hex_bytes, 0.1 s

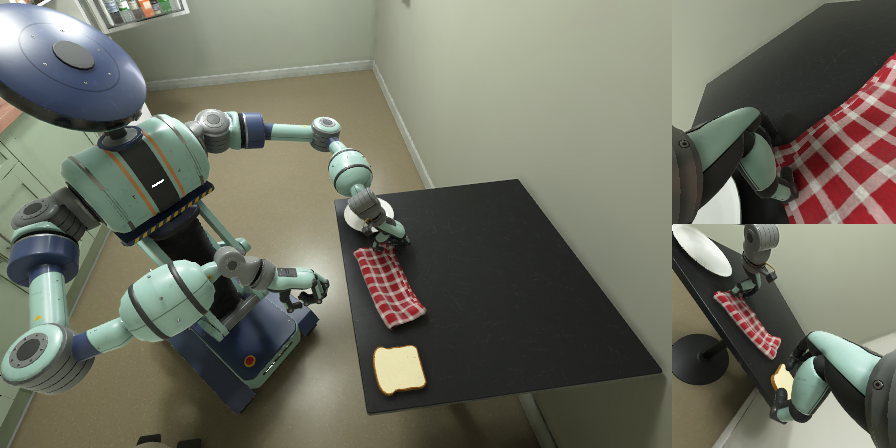R -92 675 352, 24 93 -29, 93 -14 34, 18, tips 17 24 107, 17 70 108, 6 44 75, -10 40 66. L 127 827 614, -10 99 -9, -99 -11 -10, 22, tips 16 -21 107, 17 -72 108, 6 -44 74, -10 -41 66. Camera 826, -4 75 66, 100 5 0

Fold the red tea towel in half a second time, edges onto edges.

800800800800800800CF6800800800800800800800800800800800800805811807800800800E818027DA800803823800800800800800800800
